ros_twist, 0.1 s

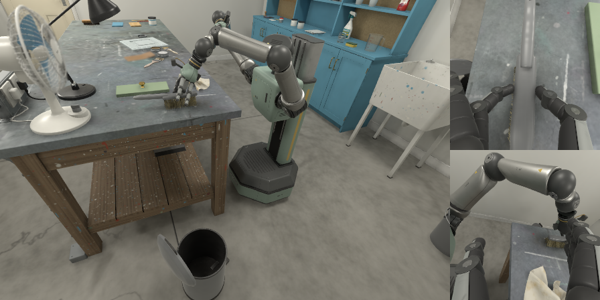R 371 -58 1129, 20 93 -31, 92 -7 38, 126, tips 0 -75 145, 23 74 147, 0 74 147, -23 74 147. L 675 120 962, 59 0 -81, 0 -100 0, 31, tips 0 25 145, 23 -101 131, 0 -24 146, -23 -98 133. Camera 831 1059 1402, -31 -71 -64, -93 37 4

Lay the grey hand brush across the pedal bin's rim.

right_twist: {linear: {x: 0.000, y: 0.000, z: 0.000}, angular: {x: 0.00, y: 0.00, z: 0.00}}
right_gripper: {position: 0.126}
right_thumb: {thumb_x: 0.000, thumb_y: 0.000, thumb_z: 0.000}
right_index: {index_x: 0.000, index_y: 0.000, index_z: 0.000}
right_middle: {middle_x: 0.000, middle_y: 0.000, middle_z: 0.000}
right_ring: {ring_x: 0.000, ring_y: 0.000, ring_z: 0.000}
left_twist: {linear: {x: 0.000, y: 0.000, z: 0.000}, angular: {x: 0.00, y: 0.00, z: 0.00}}
left_gripper: {position: 0.015}
left_thumb: {thumb_x: 0.000, thumb_y: -0.034, thumb_z: -0.022}
left_index: {index_x: 0.000, index_y: 0.032, index_z: 0.032}
left_middle: {middle_x: 0.000, middle_y: 0.031, middle_z: -0.024}
left_ring: {ring_x: 0.000, ring_y: 0.033, ring_z: 0.022}
